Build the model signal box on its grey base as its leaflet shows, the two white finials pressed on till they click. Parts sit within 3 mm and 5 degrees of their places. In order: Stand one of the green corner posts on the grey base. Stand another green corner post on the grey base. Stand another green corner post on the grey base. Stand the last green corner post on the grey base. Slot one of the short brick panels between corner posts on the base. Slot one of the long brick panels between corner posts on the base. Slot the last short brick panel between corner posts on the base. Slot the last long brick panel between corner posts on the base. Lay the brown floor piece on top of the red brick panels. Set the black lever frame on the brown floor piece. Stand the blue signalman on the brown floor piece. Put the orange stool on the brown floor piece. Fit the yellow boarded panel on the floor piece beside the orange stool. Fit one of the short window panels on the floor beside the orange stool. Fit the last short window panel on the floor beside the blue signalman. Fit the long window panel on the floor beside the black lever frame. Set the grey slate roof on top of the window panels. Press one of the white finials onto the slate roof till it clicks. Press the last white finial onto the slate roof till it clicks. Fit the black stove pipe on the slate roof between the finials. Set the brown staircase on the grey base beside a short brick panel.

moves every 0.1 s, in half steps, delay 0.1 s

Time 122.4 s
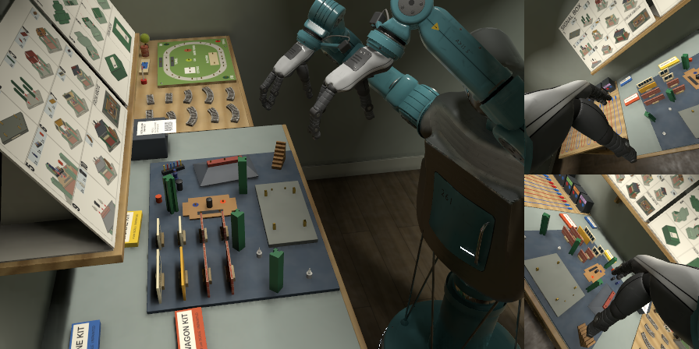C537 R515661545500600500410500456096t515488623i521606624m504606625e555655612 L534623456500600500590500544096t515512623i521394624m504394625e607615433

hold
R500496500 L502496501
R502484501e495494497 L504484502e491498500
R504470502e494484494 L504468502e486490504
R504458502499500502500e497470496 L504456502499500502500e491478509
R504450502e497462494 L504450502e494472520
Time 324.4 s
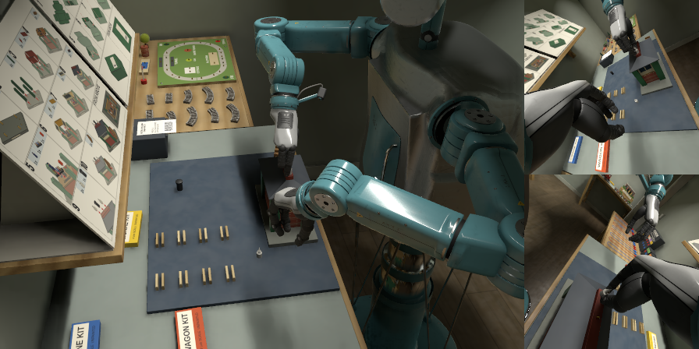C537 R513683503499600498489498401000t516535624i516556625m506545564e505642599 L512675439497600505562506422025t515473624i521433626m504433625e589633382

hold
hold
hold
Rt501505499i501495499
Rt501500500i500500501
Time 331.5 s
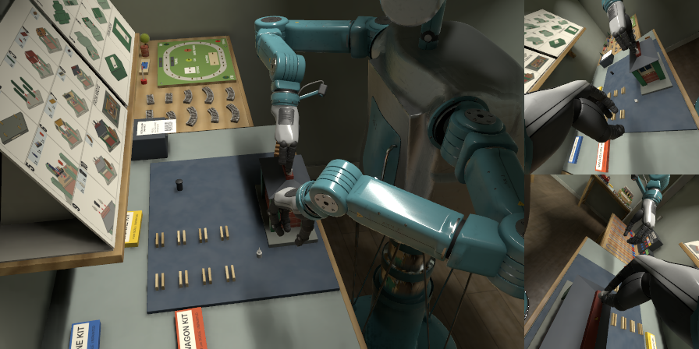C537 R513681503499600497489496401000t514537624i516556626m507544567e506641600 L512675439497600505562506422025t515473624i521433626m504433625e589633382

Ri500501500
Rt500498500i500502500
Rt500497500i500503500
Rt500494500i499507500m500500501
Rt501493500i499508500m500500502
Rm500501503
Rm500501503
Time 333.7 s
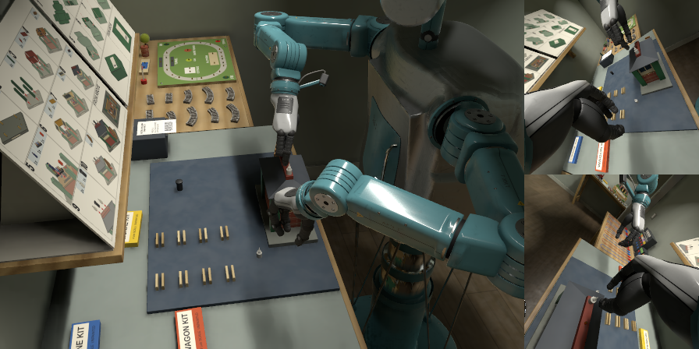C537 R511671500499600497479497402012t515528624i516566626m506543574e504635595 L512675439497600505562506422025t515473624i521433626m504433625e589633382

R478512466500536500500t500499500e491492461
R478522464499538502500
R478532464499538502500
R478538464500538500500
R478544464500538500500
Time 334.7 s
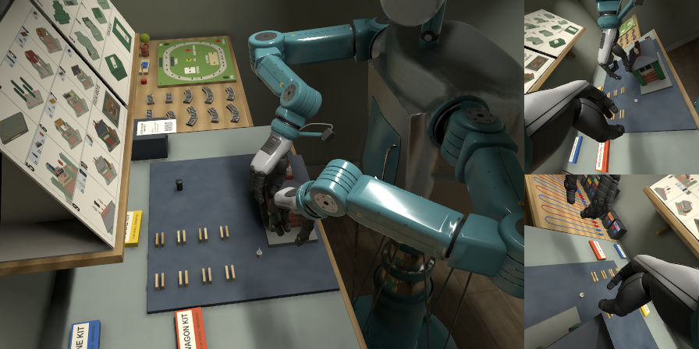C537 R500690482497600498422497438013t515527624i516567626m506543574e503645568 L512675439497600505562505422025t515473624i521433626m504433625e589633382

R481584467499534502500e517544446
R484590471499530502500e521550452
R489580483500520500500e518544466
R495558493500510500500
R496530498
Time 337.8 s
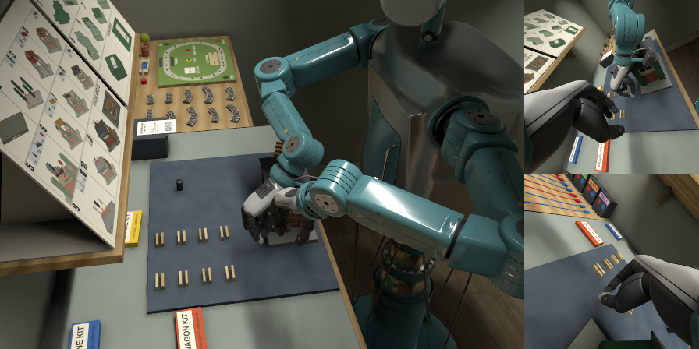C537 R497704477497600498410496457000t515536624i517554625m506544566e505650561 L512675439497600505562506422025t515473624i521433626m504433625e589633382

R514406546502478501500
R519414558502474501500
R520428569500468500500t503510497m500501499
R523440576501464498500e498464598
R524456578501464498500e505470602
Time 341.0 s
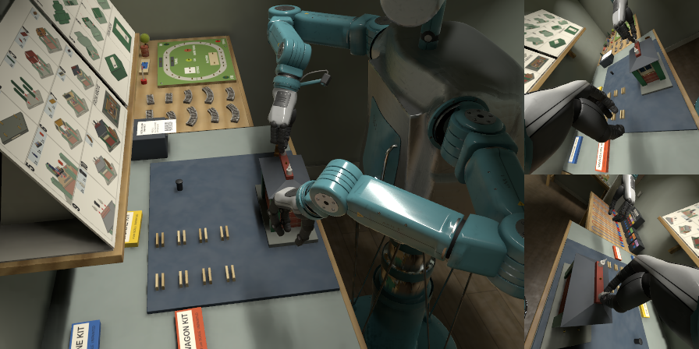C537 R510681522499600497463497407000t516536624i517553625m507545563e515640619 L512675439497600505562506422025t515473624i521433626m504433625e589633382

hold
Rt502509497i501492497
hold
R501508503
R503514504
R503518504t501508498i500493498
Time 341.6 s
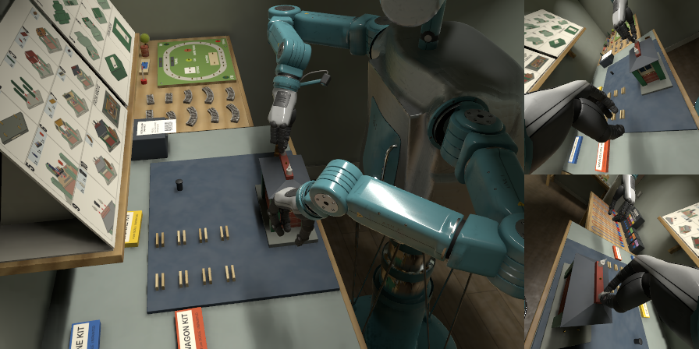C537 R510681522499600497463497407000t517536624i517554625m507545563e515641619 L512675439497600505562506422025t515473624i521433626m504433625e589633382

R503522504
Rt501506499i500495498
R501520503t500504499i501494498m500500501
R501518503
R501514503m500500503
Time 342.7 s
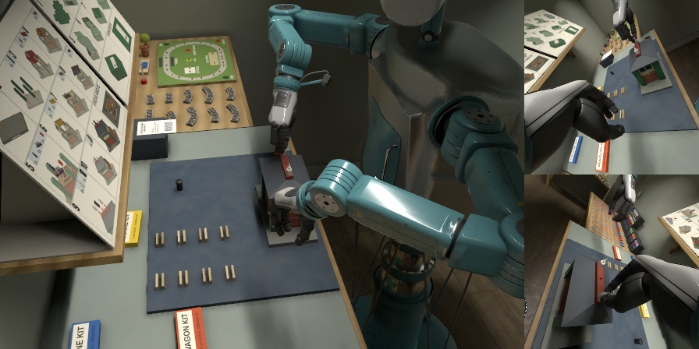C537 R511681522499600497463497407000t516535624i516554625m507545566e515640619 L512675439497600505562506422025t515473624i521433626m504433625e589633382

Rt500507498i501493497m500500499
R500496500t500509498i501491497m500500498
hold
hold
hold
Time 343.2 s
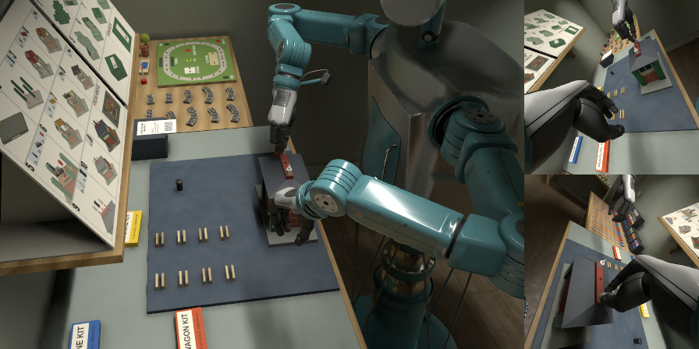C537 R510680522499600497462497407000t515535624i516554625m507545565e515639619 L512675439497600505562506422025t515473624i521433626m504433625e589633382

hold
R500502500t501509497m500500499
R500504500t501507498i501493498
Rt500502499i500498499
Rt500499500i500501500m500500501
Rt500499500m500500501
Rt500498500i500502500
Rt500498500i500502500
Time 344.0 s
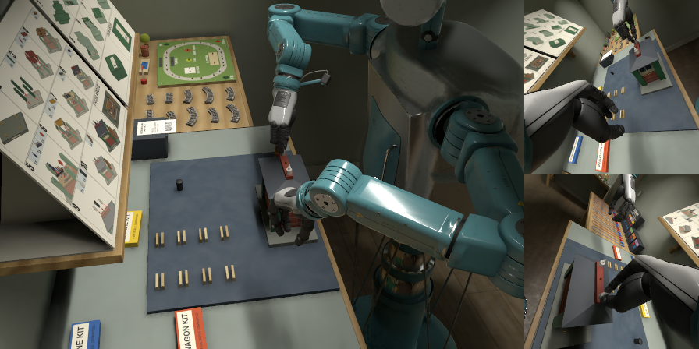C537 R510681522499600497463497407002t515533624i516556626m507545564e515639619 L512675439497600505562506422025t515473624i521433626m504433625e589633382

Rt500494500i499508500m500500501
Rt500493500i499510500m500498504
Rt500496500m500499503
Rt500499500m500498505
Rm500498504
Rm500499504
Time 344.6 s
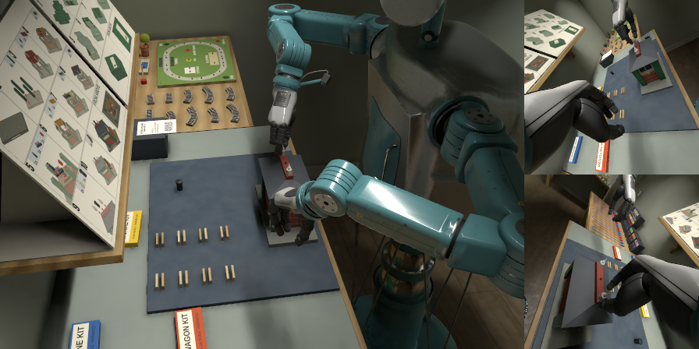C537 R510681522499600497463497407012t515528624i515565626m507543568e515639619 L512675439497600505562506422025t515473624i521433626m504433625e589633382

hold
Rm500501502
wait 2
Rm499501502
hold
R500498500
R500480500i500499500
R496462500
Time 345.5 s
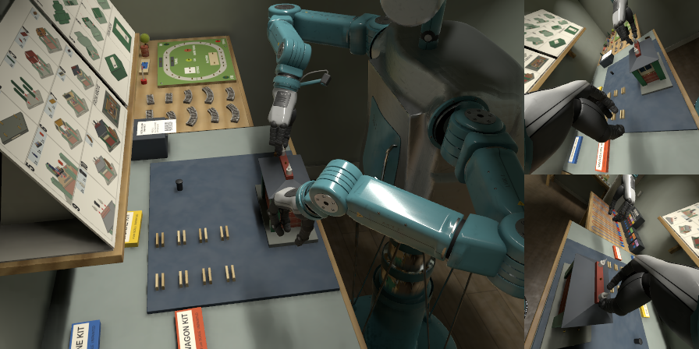C537 R511680522499600497463497407012t515528624i515566626m506543574e515639619 L512675439497600505562506422025t515473624i521433626m504433625e589633382

R477462506500508500500
R451474511500516500500t500498500i500502500
R424498519500524500500t500495500i500505500
R406522525500530500500
R398540525500534500500
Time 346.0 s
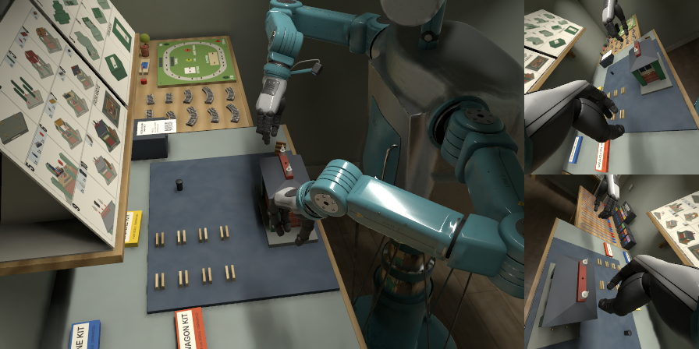C537 R498675525498600497451497413016t515525624i516568626m506544574e515637620 L512675439497600505562506422025t515473624i521433626m504433625e589633382

R399546524499534502500
R402552523499532502500e498518495
R402556523499532502500
R404558524501532503500
R406560523502530501500
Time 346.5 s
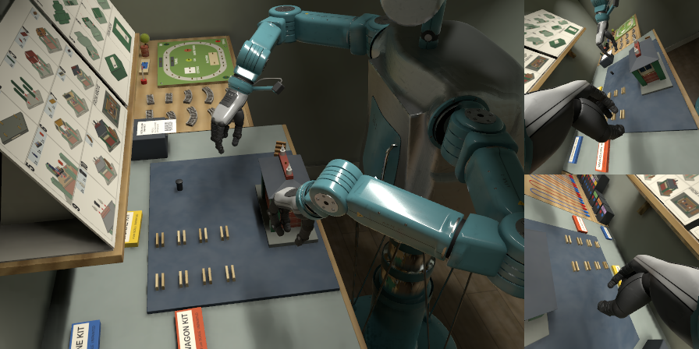C537 R472688532498600497427497432019t515523624i516570626m506544574e515643618 L512675439497600505562506422025t515473624i521433626m504433625e589633382

R407562521500530500500
R407566521499530502500
R413570520501528503500
R420570519501526503500e485528460
R442562512499520502500e490524468
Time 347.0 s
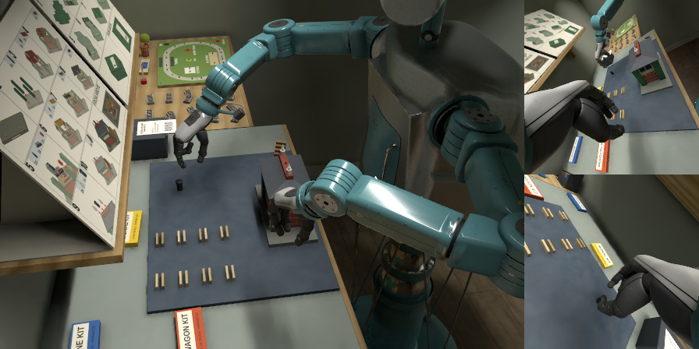C537 R450703537498600499413497451019t515523624i516570626m506544574e512650611 L512675439497600505562506422025t515473624i521433626m504433625e589633382

R465550506499512502500e494520477
R486528501
R496510500
hold
hold
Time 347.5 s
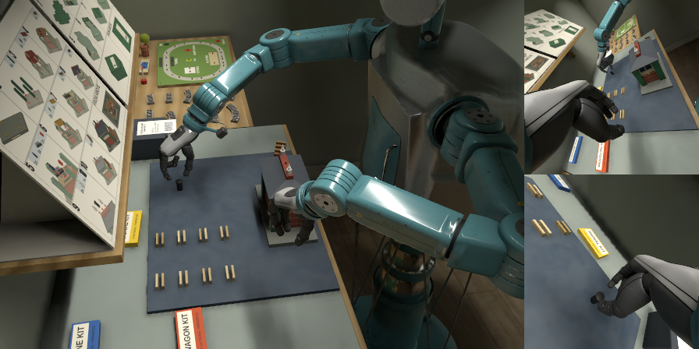C537 R441713539497600499408497460019t515523624i516570626m506544574e510654606 L512675439497600505562506422025t515473624i521433626m504433625e589633382

R501512498
R503526499
R503530499
R501528498t500504500i499496500
R500520500t500506500i499494500
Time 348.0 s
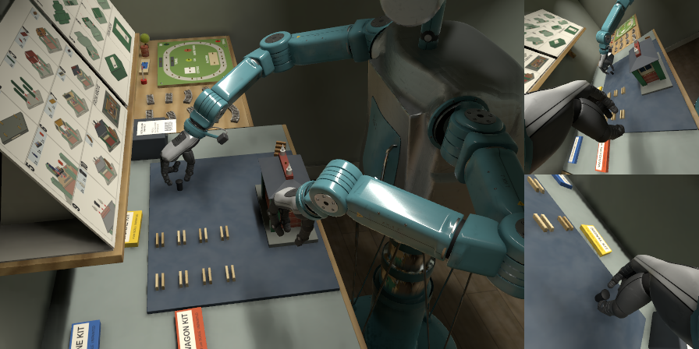C537 R442718539497600499408497460019t515523624i516570626m506544574e511656605 L512675439497600505562506422025t515473624i521433626m504433625e589633382

R500512500i500494500
Rt500505500i500493500
Rt500504500i501493500
Rt500504500i501493500
Rt500504500i501493500
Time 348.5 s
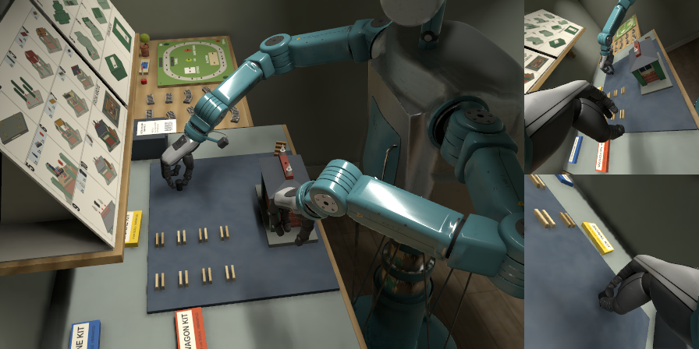C537 R442720539497600499408496460006t515531625i516560626m506543574e511657605 L512675439497600505562506422025t515473624i521433626m504433625e589633382

Rt500501500i500497499
Rt501506498i501493497m500500499
Rt501511496i502489495m501500497
Rt501514495i502487495
Rm500500497
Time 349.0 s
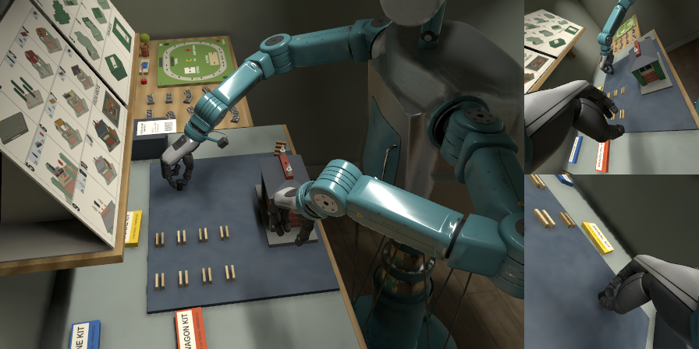C537 R442720539497600499408496460004t515532624i516557625m507544572e511657605 L512675439497600505562506422025t515473624i521433626m504433625e589633382

Rm500500497
Rm500500497
R502496501m500500497
R508476497
R517452493500496500500m500500497
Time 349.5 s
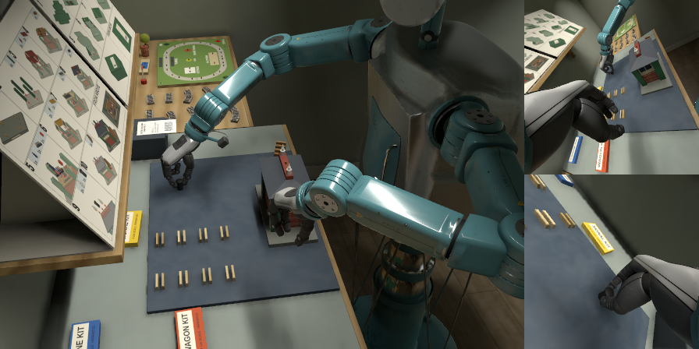C537 R442718539497600499408496460003t515532624i516558625m506544568e511657605 L512675439497600505562506422025t515473624i521433626m504433625e589633382

R541434483500486500500
R565426475500478500500
R581426470500474500500m500500497e507462533
R585426468500472500500
R588430467501472498500
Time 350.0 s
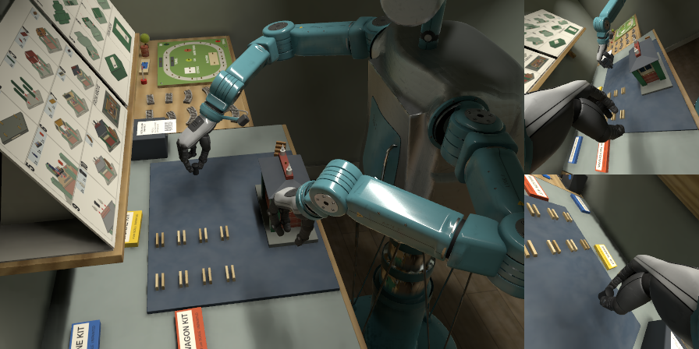C537 R456702533496600498416495446003t515532624i516558625m507544565e512650612 L512675440497600505562506422025t515473624i521433626m504433625e589633382

R590434466501470498500m500501498
R593436465499470497500
R593436465499470497500
R593440465500468500500e496468500
R595444462500468500500e492468494
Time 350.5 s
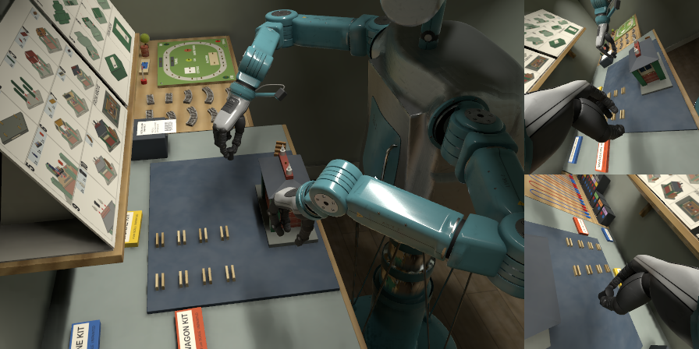C537 R483683524497600497436496424004t515532624i516558625m507545563e513641616 L512676439497600505562506422025t515473624i521433626m504433625e589633382

R599450462501468498500e490472485
R599456462501468498500e487476482
R596472465499468497500
R585490468499472497500
R557516478501482498500
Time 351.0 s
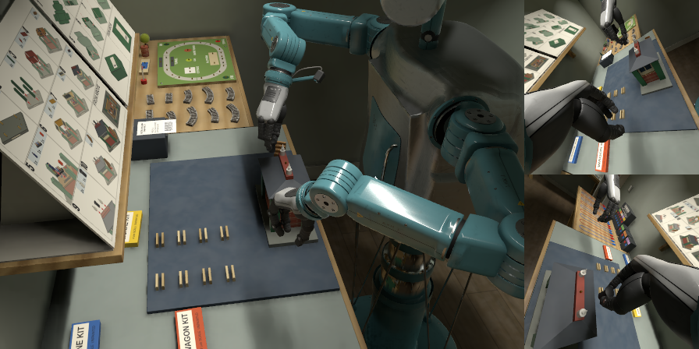C537 R506674515498600496457496410004t515532624i516558625m507545563e510636612 L512676439497600505562506422025t515473624i521433626m504433625e589633382

R531532489500490500500
R512526495
hold
hold
hold
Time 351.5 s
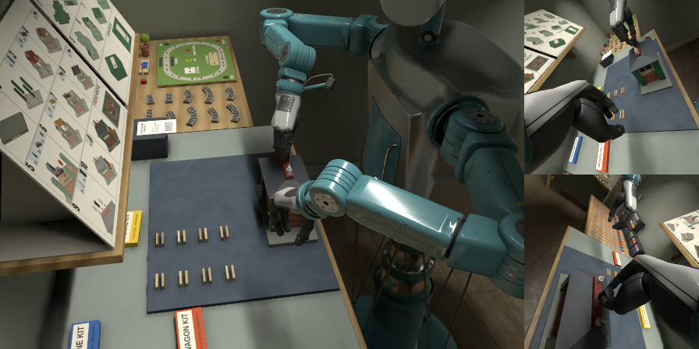C537 R512678512498600496464496407004t515532624i516558625m507545563e509639609 L512675439497600505562506422025t515473624i521433626m504433625e589633382

R499502502
R499504502502500501500
R500508500
R500510500502500501500
R500514500
R500514500
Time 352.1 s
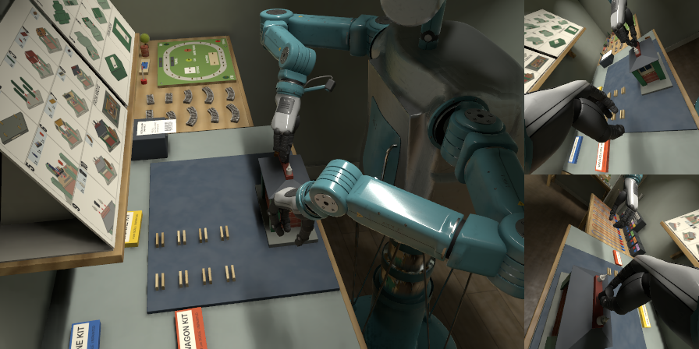C537 R512680513498600497464497407004t515532624i516558625m507545563e509639608 L512675439497600505562506422025t515473624i521433626m504433625e589633382

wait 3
Rt502513497
hold
hold
Rt501506498i501494498
R500500500t500500499i500499500
Rt500499500i500501500
Rt500498500i500502500
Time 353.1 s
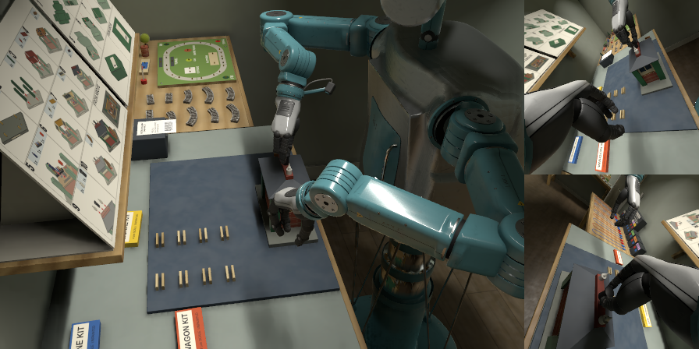C537 R512681513497600498464497407006t515531624i516559626m507545563e509640608 L512675439497600505562506422025t515473624i521433626m504433625e589633382

Rt500498500i500502500
Rt500498500i499503500
Rt500494500i499508500m500499504
R500496500t500496500
R500480500m500499508
R497460501m500500505
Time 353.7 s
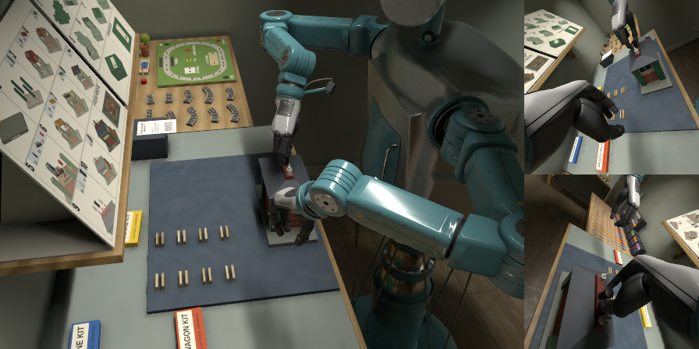C537 R512680513498600498464497407015t515525624i515567625m507544566e509640608 L512675439497600505562506422025t515473624i521433626m504433625e589633382

R494450503m500500504
R488452510499500502500i500501500m500500502
R464472531497498505500m500500502
R441498552497498510500t500499500m499500502e534500563
R432520573496498512500m499500502
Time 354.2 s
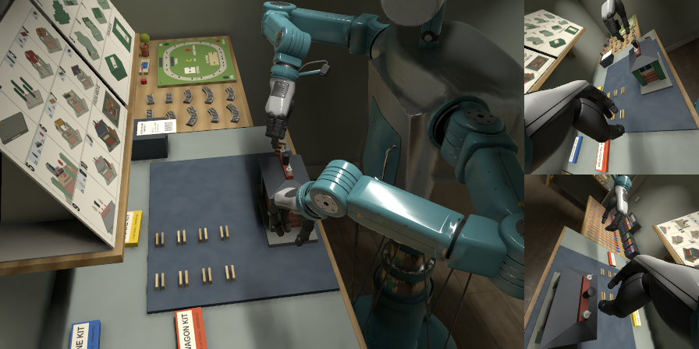C537 R506671517495600496465495407016t515525624i515569626m507544572e510635612 L512675439497600505562506422025t515473624i521433626m504433625e589633382

R437532584496496512500m500500502
R453540593495496513500m500500502
R471542598495496513500
R494546601495496513500
R513548600495496513500
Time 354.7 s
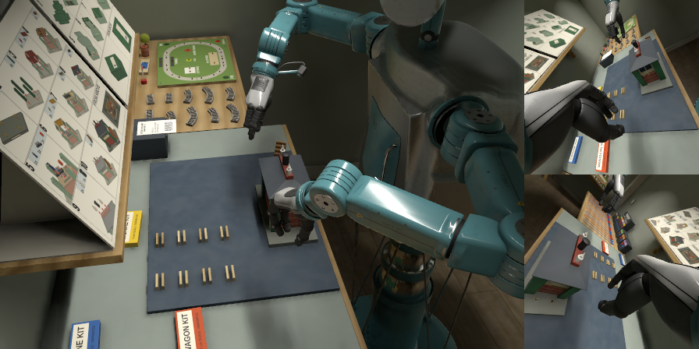C537 R494681543482598491469486406017t514524624i515569626m506543574e533640638 L512675439497600505562506422025t515473624i521433626m504433625e589633382

R528550596495498513500
R542550592496498512500
R554552587497496510500
R559552581497496510500
R556554570498498508500
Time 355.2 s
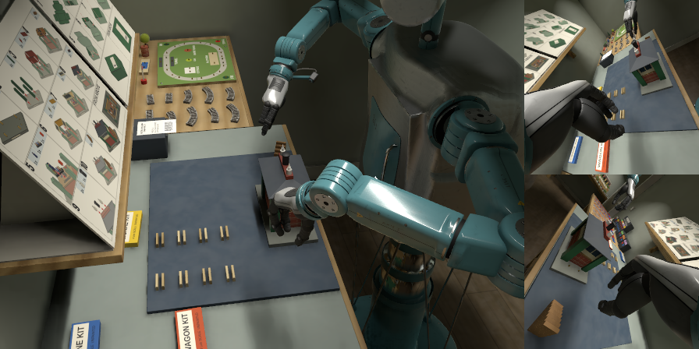C537 R503693564473595487473479406017t514524624i515569626m506543574e559637650 L512675440497600505562506422025t515473624i521433626m504433625e589633382

R550556556499498506500e568474509
R531552532e529496502
R511542513
R501526503
hold
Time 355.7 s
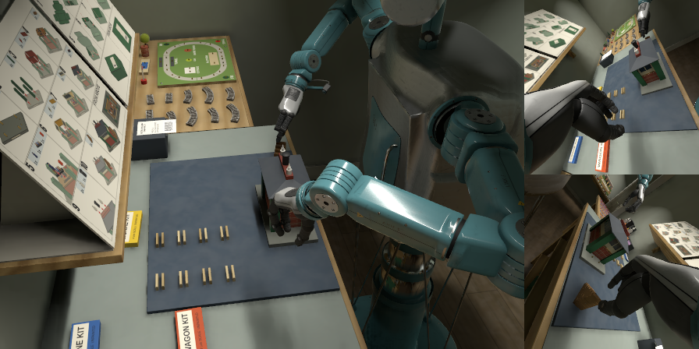C537 R512706574470594485475477406017t514524624i515569626m506543574e572632652 L512675439497600505562506422025t515473624i521433626m504433625e589633382

hold
hold
hold
R500522500
R501542498499500502500t501502501i500496500
R501538498t500504501i500494500
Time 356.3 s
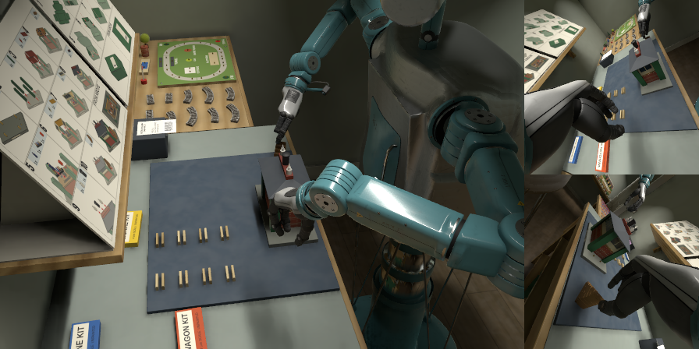C537 R512709574470594485475477406017t514524624i515569626m506543574e570634652 L512675439497600505562506422025t515473624i521433626m504433625e589633382

R502518501i500494500
Rt500506500i500494500
Rt500506500i500494500
Rt501506500i501494500
Rt500506500i501493500
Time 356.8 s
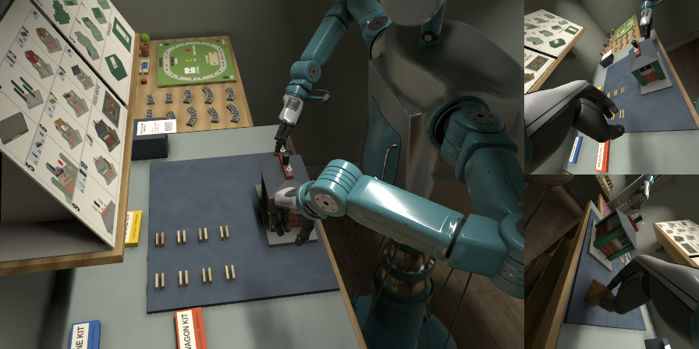C537 R512713574469594485475477406006t515531625i515561626m506544574e569634652 L512675439497600505562506422025t515473624i521433626m504433625e589633382

Rt500502499i500496499
Rt500507498i501491497m500500499
Rt501513495i502486494m500500497
Rt502518494i503483493
Rm500500497
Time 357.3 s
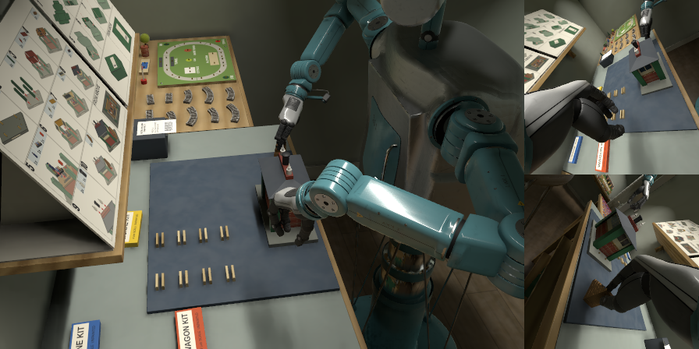C537 R512713574469594485475477406004t515533625i516559626m506544573e569634652 L512675439497600505562506422025t515473624i521433626m504433625e589633382

Ri503482493m500500497
Rm500500497
R498498499m500500497
R498480499
R498462499500496500500m500500497
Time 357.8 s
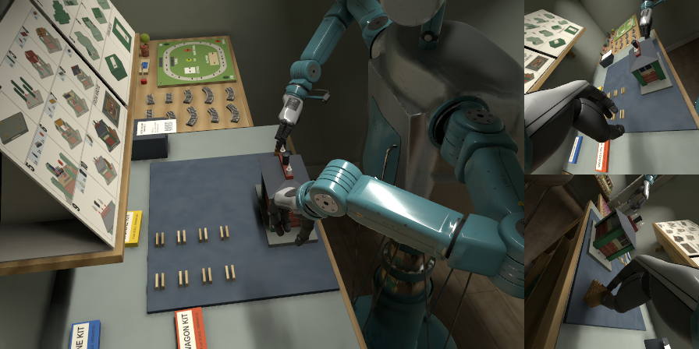C537 R512712574469594485475477406003t515534624i516559626m506544569e569634652 L512675439497600505562506422025t515473624i521433626m504433625e589633382

R497462494500484500500
R494474486500472500500
R492482480500464500500m500500497
R492486477498460499500
R492490477498458499500
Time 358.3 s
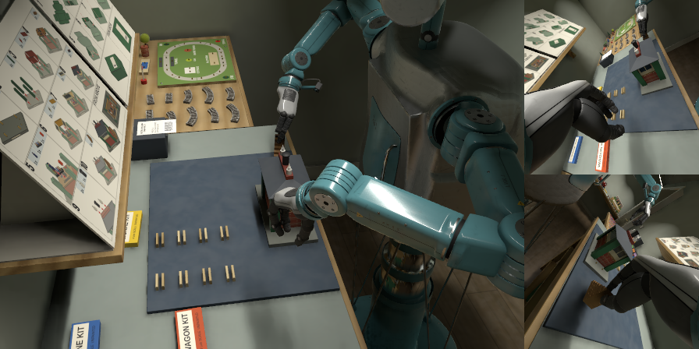C537 R511705571473594479495477403003t515534624i516559626m506544565e568634652 L512675439497600505562506422025t515473624i521433626m504433625e589633382

R491492479497458501500m500501498
R491494479497460501500
R491494479500460500500
R491496479500460500500
R491496479500460500500
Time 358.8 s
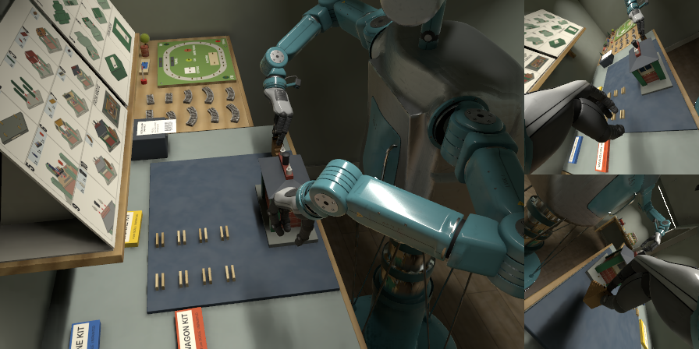C537 R509703565483594469532476408003t515534624i516559626m506545563e555639649 L512675439497600505562506422025t515473624i521433626m504433625e589633382

R492498477498460499500
R492498477499460497500
R491498479500460500500
R491498479500460500500e442508465
R492500477500462500500
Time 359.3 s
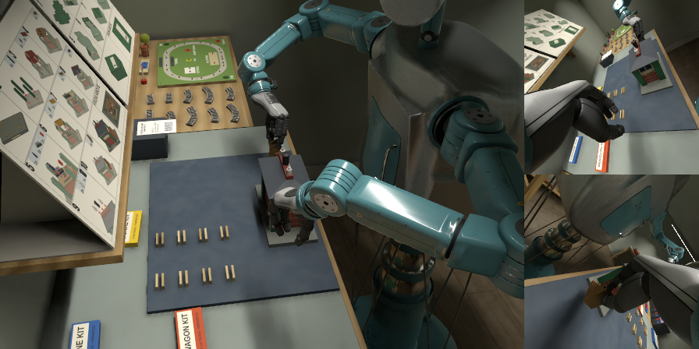C537 R507702559496593464563475427003t515534624i516559626m506545563e540644642 L512675439497600505562506422025t515473624i521433626m504433625e589633382

R490500477500462500500
R492500477501460498500
R492500477501460498500
R492500477500460500500
R490502477500460500500
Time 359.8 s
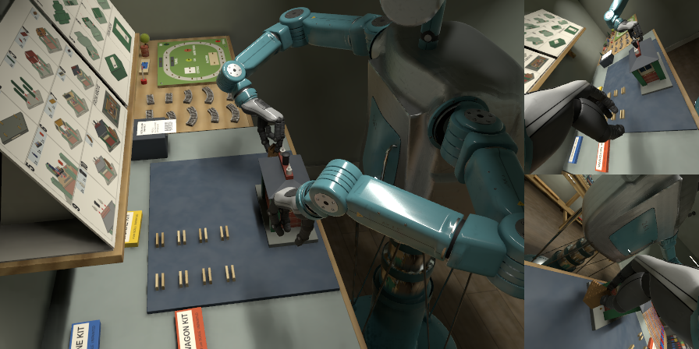C537 R505702553510593465585474454003t515534624i516559626m506545563e525647630 L512675439497600505562506422025t515473624i521433626m504433625e589633382

R490502477500460500500e453504439
R490502477500460500500e456500438
R492504476501460498500e459502436
R492506476501460498500e463506433
R492508476500460500500e467506433
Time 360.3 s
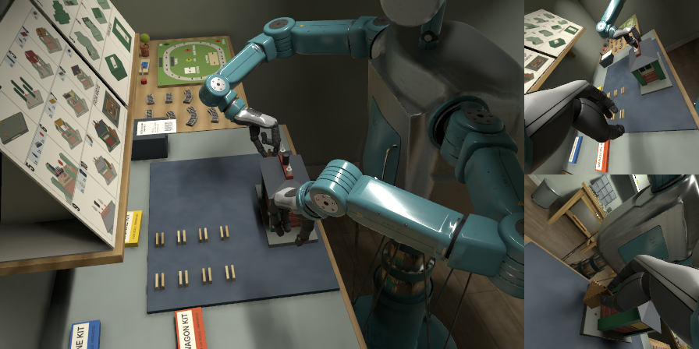C537 R503703547523593471595473488003t515534624i516559626m506545563e513649614 L512676439497600505562505422025t515473624i521433626m504433625e589633382

R492510477500462500500e474506434
R493516483500470500500e482508445
R497520489500480500500
R500514496
hold
